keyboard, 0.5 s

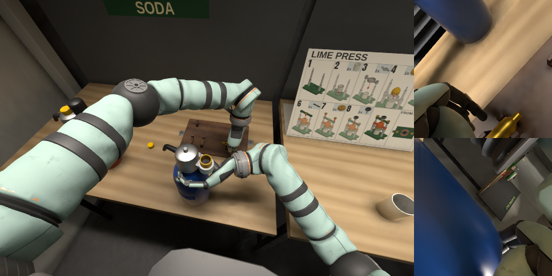R -61 383 215, -90 -1 44, -44 0 -90, 51, tips 3 9 104, 13 80 106, 2 65 104. L 77 514 379, 8 92 39, 19 -40 90, 29, tips 13 -10 105, 13 -67 105, 6 -37 62. Base. Head 12 43. Camera 557, -3 78 62, 100 3 0

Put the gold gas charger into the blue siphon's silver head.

R> a1 r1 z30 thumb 8 -15 -1 index 4 11 -3 middle 1 21 0 L> d1 f8 w3 x12 thumb 0 -3 0 index 0 5 0
